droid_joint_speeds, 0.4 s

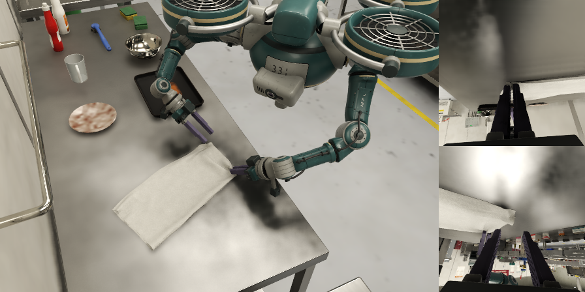R joints -45 59 18 107 112 -68 -100, 172 -235 50, 7 76 -64, -100 9 0, 40. L joints 43 14 -72 71 96 -58 -77, 264 -96 16, -28 -72 -64, 93 -37 0, 4. Torso joints 630. Camera 1094 150 977, -67 -24 -70, -35 94 1

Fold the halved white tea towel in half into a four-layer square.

[0.00, 0.00, 0.00, -0.01, 0.00, 0.00, 0.00, 0.50, 0.05, 0.12, 0.06, -0.03, 0.11, -0.22, -0.22, 0.93, 0.001]
